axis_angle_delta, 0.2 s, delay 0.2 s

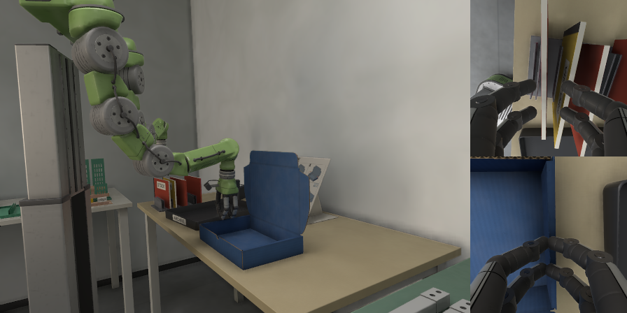R 434 94 78, -5 13 -99, -32 94 14, 0, tips 18 -5 147, 18 6 145, -18 2 145, -18 -9 148. L 164 654 190, 0 0 -100, 90 44 0, 29, tips 18 22 147, 18 -22 147, -18 -22 147, -18 22 147. Base. Camera 287 -1078 388, 16 98 -7, 99 -16 -4

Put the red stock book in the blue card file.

right position: 0.2 -2.3 1.8; rotation: -0.95 -0.32 0.00 7.9; thumb: 0.0 1.2 -0.6; index: 0.0 -1.6 -0.7; middle: 0.0 -1.4 -0.7; ring: 0.0 2.0 -1.0
left position: -0.1 0.0 0.0; rotation: -0.05 -0.99 -0.09 0.1; thumb: 0.0 0.0 0.0; index: 0.0 0.0 0.0; middle: 0.0 0.0 0.0; ring: 0.0 0.0 0.0
base: 0.0 0.0 0.0
